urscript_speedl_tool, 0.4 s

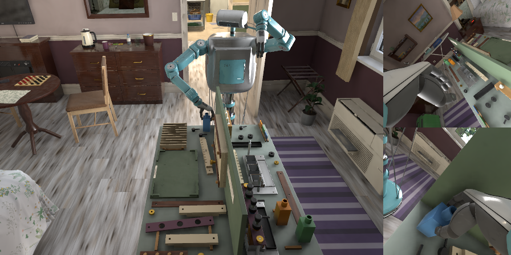R 91 959 1624, 0 100 0, 99 0 -11, 48, tips 15 15 124, 21 78 125, 4 78 125. L 394 485 1569, 0 100 0, -1 0 100, 18, tips 15 -30 124, 21 -63 125, 4 -63 125. Base. Camera 1050, -1 54 84, 100 2 0

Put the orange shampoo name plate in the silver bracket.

speedl(in_tool([0.001, -0.001, -0.056, 0.00, 0.00, 0.00]), a=5) # right
rq_move(168) # right
set_thumb([0.000, 0.003, 0.000]) # right
set_index([0.000, -0.006, -0.001]) # right
set_middle([0.000, -0.004, -0.001]) # right
speedl(in_tool([-0.043, 0.037, 0.199, 0.00, 0.01, 0.67]), a=5) # left
rq_move(208) # left
set_thumb([0.000, 0.000, 0.000]) # left
set_index([0.000, 0.000, 0.000]) # left
set_middle([0.000, 0.000, 0.000]) # left
set_base([0.000, 0.000, 0.000])
